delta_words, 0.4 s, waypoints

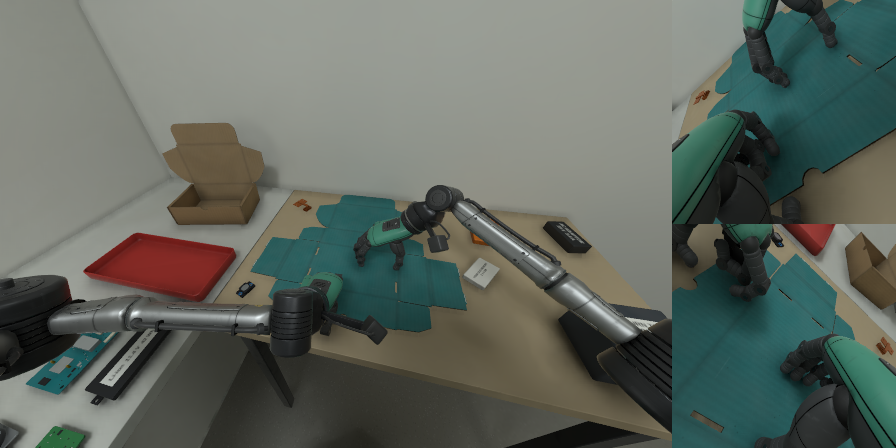R 98 433 373, 0 100 2, -98 0 20, 69, tips 15 5 124, 20 89 125, 4 88 125, -12 90 122, -28 92 108. L -17 447 258, 2 99 11, -22 11 -97, 28, tips 16 -17 107, 16 -77 108, 6 -44 74, -10 -41 66, -22 -39 60. Base. Head 7 29. Camera 450, -1 63 78, 100 2 0

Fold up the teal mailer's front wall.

R right 5 down 12 near 2 tipnear 1 cw 1 tipright 1 close 15t501504501i500500500m500490500r500500500l500500500 L right 3 down 6 away 9 close 1t499499500i500500499m500500501r500500500l500500500 B500500500 E501500
